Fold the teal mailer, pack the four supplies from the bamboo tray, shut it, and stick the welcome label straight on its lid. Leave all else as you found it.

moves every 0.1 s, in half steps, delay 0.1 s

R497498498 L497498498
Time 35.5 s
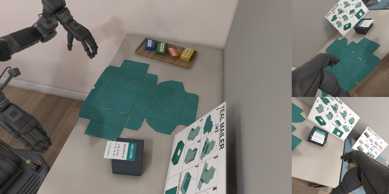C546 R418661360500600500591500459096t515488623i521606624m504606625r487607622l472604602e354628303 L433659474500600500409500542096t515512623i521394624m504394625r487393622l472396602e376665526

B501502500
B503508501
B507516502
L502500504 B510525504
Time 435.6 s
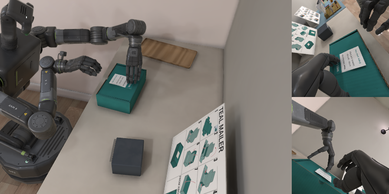C546 R448685473584554492554416494030t515524624i521569625m504569625r488570622l473572609e401702402 L488694483498600508505492600096t515512623i521394624m504393625r487394622l472396602e441681544

hold
hold
hold
hold
Lm499493500
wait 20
Lm500492499
hold
hold
hold
Lm500493500
hold
hold
hold
hold
hold
hold
hold
hold
hold
hold
Lm499492499
hold
hold
hold
hold
hold
Lm499493500
hold
hold
hold
hold
Lm500493499
hold
hold
hold
hold
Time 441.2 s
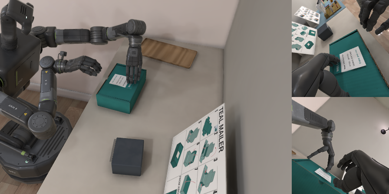C546 R448685473584554492554416494030t515524624i521569625m504569625r488570622l473572609e401702403 L488694483498600508505492600096t515512623i521394624m504394625r487394622l472396602e441681544

hold
hold
hold
Lm499493500
hold
hold
hold
hold
hold
hold
Lm500493500
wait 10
R499496495499500502500t500498500i500503500m500503500r500503500l500503500 L497518498506500494500
R498494487501498503500t500492500i500509500m500508500r500508500l500508500 L494522499502500485500
R496490476500494504500t500487500i500514500m500513500r500513500l500511500e486492468 L493522500500500477500
R493488465500492507500t500483500i500517500m500517500r500515500l500514500e477490453 L493520500499500478500
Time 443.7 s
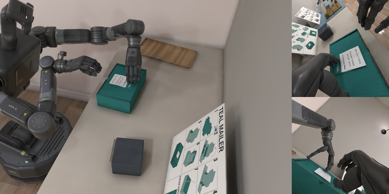C546 R448685472583555492555416495040t515520624i521574626m504574625r488575622l473577610e400701400 L488694483505600506504494600096t515512623i521394624m504393625r487394622l472396602e441685550

R491484453498490511500t500482500i500517500m500518500r500517500l500514498 L494506499504500486500
R491482445499488513500t500481500i499515500m500518500r500516500l500514496 L494488499507500497500m499494499
R489480437499484513500t500482499i499514500m500518500r500519500l500511495 L485478502511500509500m499497499
R486474433501484514500t500487498i500510499l500509496 L469472509510500518500m500502500
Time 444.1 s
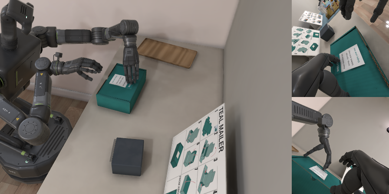C546 R447682463579561498561421500084t515497625i521595626m504596625r488595622l473594608e393699388 L487694483513599505504494600096t515512623i521394624m504387625r487394622l472396602e441685551

R483472431500482516500i500508498l499507496e428480415 L457482514509500524500m500506500
R484474430499482518500r500503500l499507496e419476417 L460494513507500523500
R487476429498482515500e415478424 L474510508505500515500m500504500
R488476430500484516500 L489518503503500507500e500506504
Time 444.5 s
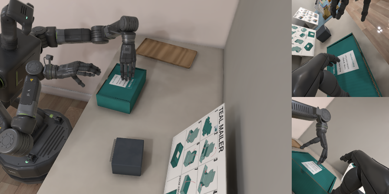C546 R444678450572569506569428508096t515488623i521602626m504606625r487607622l473600604e378695372 L480691485499599511505489599096t515512623i521394624m504392625r487394622l472396602e441683551

R487478436500484516500 L497524501
R487478443499486513500 L499522502
R489482452498488511500 L496520502498500492500
R495488462499490509500 L495522504496500484500m501500501
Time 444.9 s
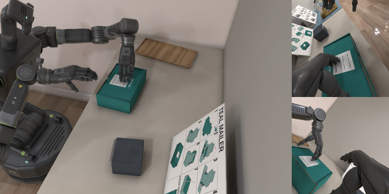C546 R441674438564576513574435516096t515488623i521602625m504606625r487607622l473601604e365691364 L479694485498599510505490599096t515512623i521394624m503394624r487394622l472396602e441685553

R498492473500492507500 L495522504494500478500
R499494483 L495520504497500477500
R500496493501498503500 L496504502m501500502
L495488504
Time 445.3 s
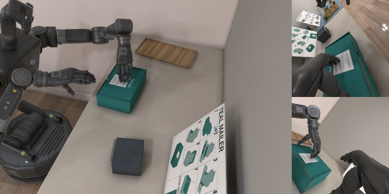C546 R441672434560578516576438519096t515488623i521602625m504606625r487607622l473601604e360691362 L479695485513599504504495600096t515512623i521394624m504394624r487394622l472396602e440689559

L485478505508500510500
L469472509509500517500m500500501
L458480512507500523500m499500500
L460494513507500523500
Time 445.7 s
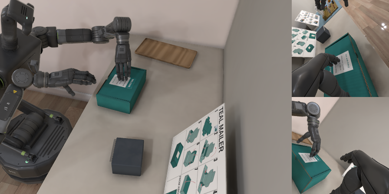C546 R441672433560579516576438519096t515488623i521602625m504606625r487607622l473601604e360691362 L475692487506599508504491600096t515512623i521394624m505393626r487394622l472396602e441686557

L473510510506500517500m500500499
L488518504
L496522502
R497498501 L499522502499500497500
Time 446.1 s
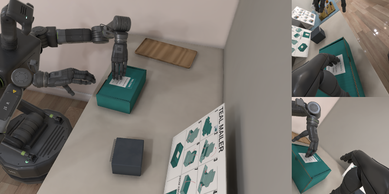C546 R441672433560579516576438519096t515488623i521602625m504606625r487607622l473601604e360691362 L470694488497599512505489599096t515512623i521394624m504393625r487394622l472396602e440688558

L496520502499500490500
L496522502497500482500
L495522504496500479500m500500501
L495522504496500479500
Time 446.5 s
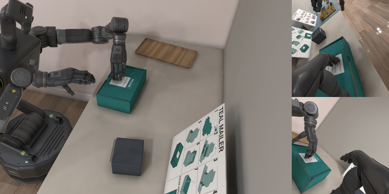C546 R440672433560578516576438519096t515488623i521602625m504606625r487607622l473601604e360691362 L470695488506600507504493600096t515512623i521394624m505394624r487394622l472396602e439691562

L496518502501500487500m499500502
L499516502
hold
hold
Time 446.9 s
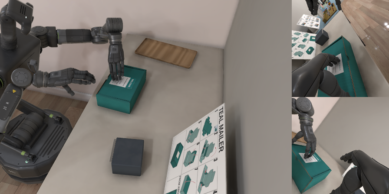C546 R440672433560579516576438519096t515488623i521602625m504606625r487607622l473602604e360691362 L470696488514599503504497600096t515512623i521394624m504394625r487394622l472396602e439693565

hold
hold
R501498503
Lm499499502
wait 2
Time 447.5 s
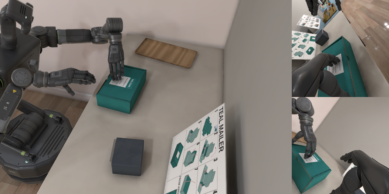C546 R441672434560579516576438519096t515488623i521603625m504606625r487607622l473602604e361691362 L470696488514599503504497600096t515512623i521394624m504394625r487394622l472396602e439693565

hold
R500500500 L502516501509498501500
Lm500498501
L502512501
L502504501
L502490501m499498501
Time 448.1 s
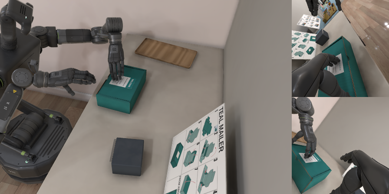C546 R441673434560579516576438519096t515488623i521603625m504606625r487607622l473602603e361691362 L470695488514599503504496600096t515512623i521394624m505394626r487394622l472396602e439693565

L502472504
L502456515m499499500e502464497
L502444536m500501499
L508448565
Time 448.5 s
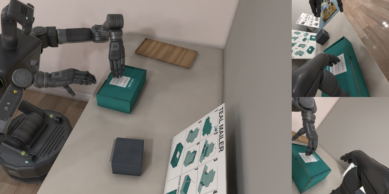C546 R441673433560578516576438519096t515488623i521603625m504606625r487607622l473602603e361691362 L471689491514599506504493600096t515512623i521394624m503392626r487394622l472396602e439687564

L514454590m501501499
L519458605e483478552
L518458611e476466563
R499498502 L515458607e473464561
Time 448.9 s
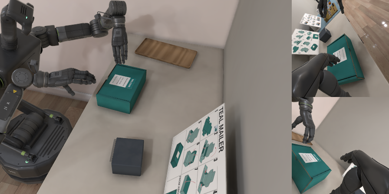C546 R441673434560579516576438519096t515488623i521603625m504606625r487607622l472603603e361691362 L474680509514599506503493600096t515512623i521394624m504393625r487394622l472396602e436682574

L515460603e469462556
L512466584e477470538
L508476561e488478521
L506488534
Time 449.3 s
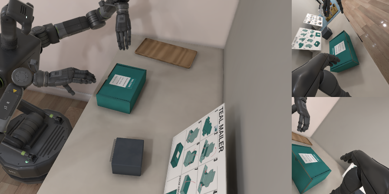C546 R441673434560579516576438519096t515488623i521603625m504606625r487607622l472603603e361691362 L477674526514599506503493600096t515512623i521394624m504393625r487394622l472396602e431676583

hold
hold
hold
hold
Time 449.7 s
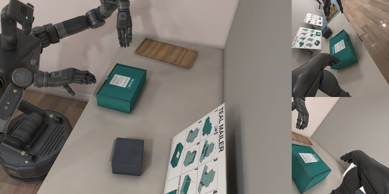C546 R441672434560579516576438519096t515488623i521603625m504606625r487607622l472603603e361691362 L477673528513599506503493600096t515512623i521394624m504393625r487394622l472396602e431675583

hold
hold
hold
hold
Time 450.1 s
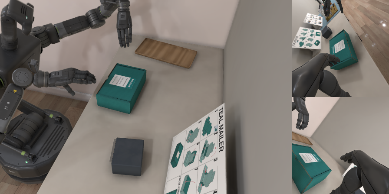C546 R441672434560579516576438519096t515488623i521603625m504606625r487607622l472603603e361691362 L477673528514599507503493600096t515512623i521394624m504393625r487394622l472396602e431675583

hold
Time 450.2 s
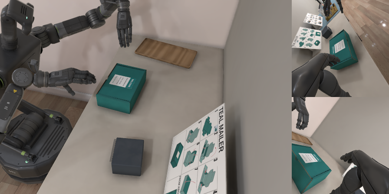C546 R441672434560579516576438519096t515488623i521603625m504606625r487607622l472603603e361691362 L477673528514599507503493600096t515512623i521394624m504393625r487394622l472396602e431675583

hold
hold
L497498501
hold
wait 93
done
